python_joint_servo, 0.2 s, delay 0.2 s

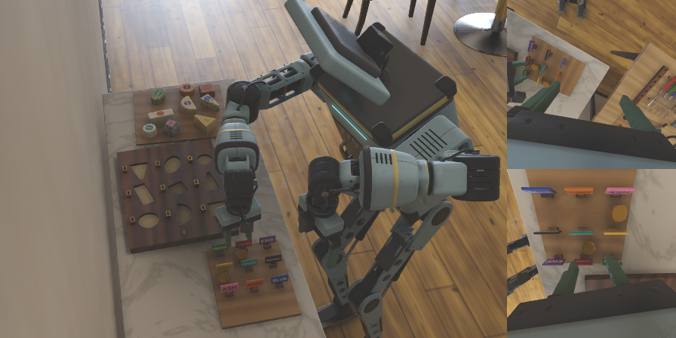R joints 117 -5 -95 62 -85 87 -21, 538 72 99, 0 -1 -100, 100 -4 0, 50. L joints -4 135 38 98 128 -86 32, 469 333 305, 0 0 -100, 0 100 0, 110. Torso joints 428. Base. Camera 1062 1122 1441, -35 -65 -68, -88 47 1
right.servo_j([2.041, -0.082, -1.663, 1.080, -1.492, 1.515, -0.374])
right.gripper.move(0.050)
left.servo_j([-0.069, 2.351, 0.662, 1.713, 2.234, -1.494, 0.559])
left.gripper.move(0.110)
torso.move(0.428)
base.move(0.000, 0.000, 0.000)

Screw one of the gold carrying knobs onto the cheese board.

right.servo_j([2.010, -0.115, -1.681, 1.038, -1.509, 1.487, -0.251])
